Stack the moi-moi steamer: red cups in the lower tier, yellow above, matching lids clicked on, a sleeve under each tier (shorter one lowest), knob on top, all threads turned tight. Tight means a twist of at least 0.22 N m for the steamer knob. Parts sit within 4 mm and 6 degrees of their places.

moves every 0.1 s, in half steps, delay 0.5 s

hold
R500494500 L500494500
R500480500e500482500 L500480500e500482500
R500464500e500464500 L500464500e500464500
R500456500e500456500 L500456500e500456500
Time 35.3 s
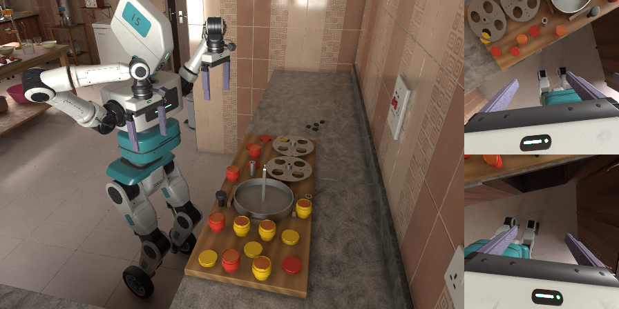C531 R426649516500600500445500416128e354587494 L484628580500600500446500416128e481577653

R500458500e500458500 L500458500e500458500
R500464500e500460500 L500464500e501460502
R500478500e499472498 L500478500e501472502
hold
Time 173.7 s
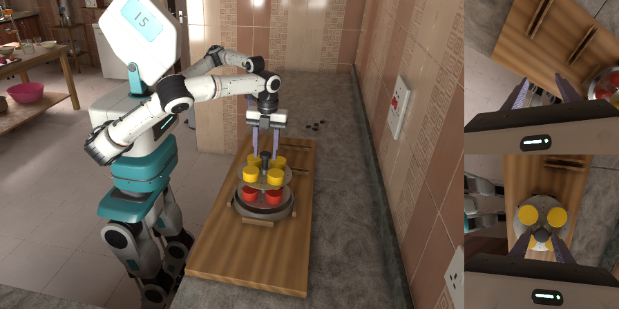C531 R528655496500600500600500490053e464583458 L525665580503600501546500411071e482605642

R500500500500394500500
R500500500500394500500
R500502500500396500500
R500500500500396500500
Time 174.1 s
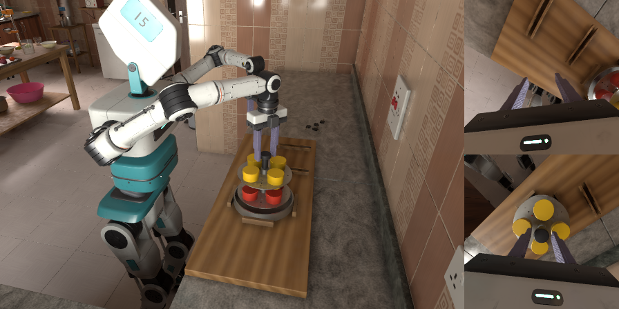C531 R528654496500600500576500565053e466588455 L525665580503600501546500411071e482605642

R500500500500394500500
R500500500500394500500
R500500500500396502500e504510498
R500500500500396502500
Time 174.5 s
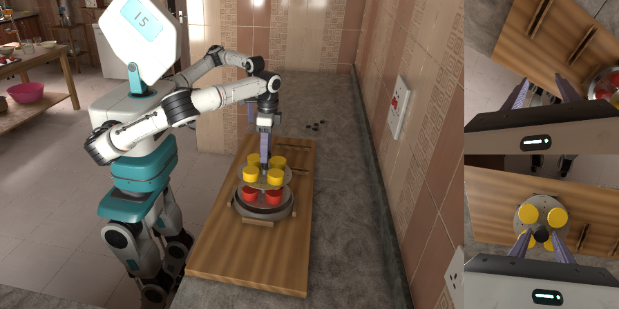C531 R528654496500600499505501600053e467591452 L525665580503600501546500411071e482605642

R500502502500394500500
R500502500500394500500
R500500498500396500500
R500500500500396500500
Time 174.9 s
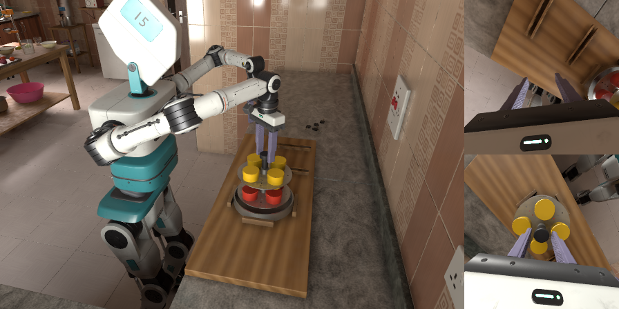C531 R528655496500600500431501572053e469594451 L525665580503600501546500411071e482605642

R500500502498394500500
R500500500498394500500e504506502
R500500500500394502500
R500500500500396502500
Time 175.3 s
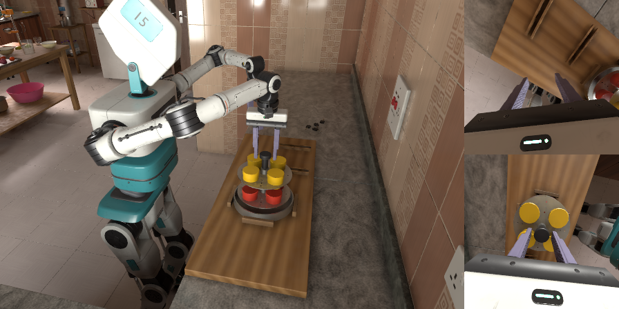C531 R528655496500600500400500500053e470598450 L525665580503600501546500411071e482605642

R500500500500396500500
R500500500500402500500
R500500500500438500500
hold
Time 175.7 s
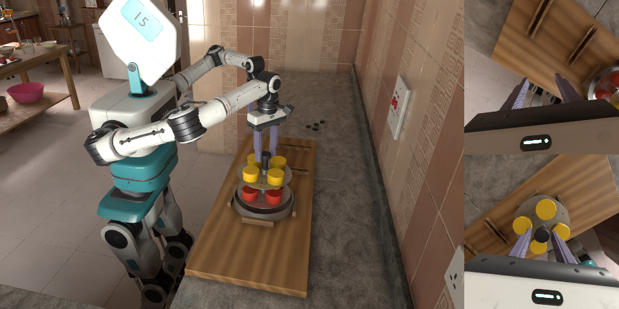C531 R528655496500600499431500428053e471600450 L525665580503600501546500411071e482605642

hold
R500500500498500500460
R500500500500500500460
R500500500500502500460
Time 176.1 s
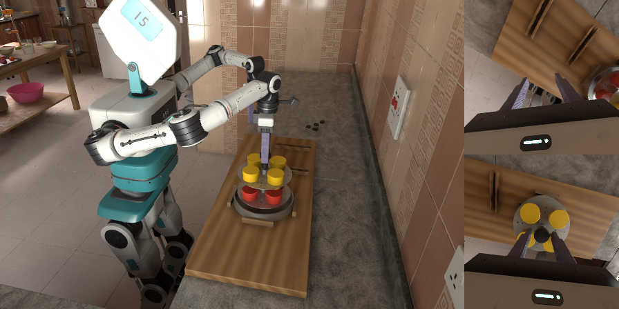C531 R528655496500600500497500400053e472602449 L525665580503600501546500411071e482605642

hold
R500500500500500500460
R500500500500500500490
R500500500500508500490
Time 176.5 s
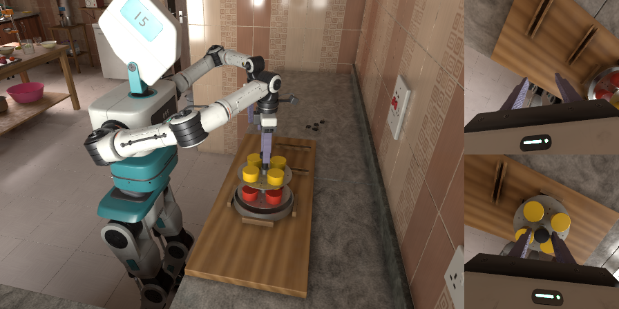C531 R528655496500600499502499400053e472602449 L525665580503600501546500411071e482605642

R500500500500546500490
R500500500500586500500e494486501
R500500502500604500500
R500500502500608498500
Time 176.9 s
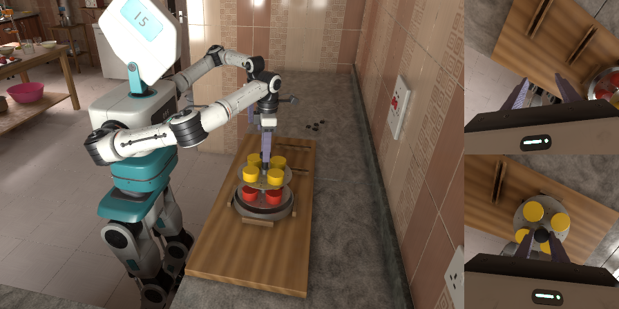C531 R528655496500600500501500400039e472602449 L525665580503600501546500411071e482605642

R500500502500610498500
R500500502500610500500
R500500502500608500500
R500500502500608498500
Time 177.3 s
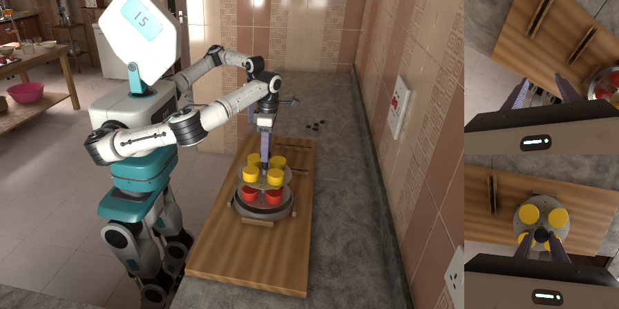C531 R528655496500600499458499409039e471600450 L525665580503600501546500411071e482605642

R500500502500608498500e492482503
R500500502500608498500
R500500502500610498500
R502500502500610498500
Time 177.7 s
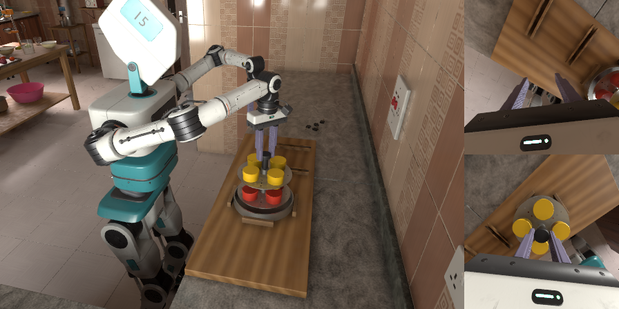C531 R528655496500600499404499471039e470598450 L525665580503600501546500411071e482605642

R502500502500608498500
R502500502500608496500e491478507
R502500502498608496500
R502500502498610498500
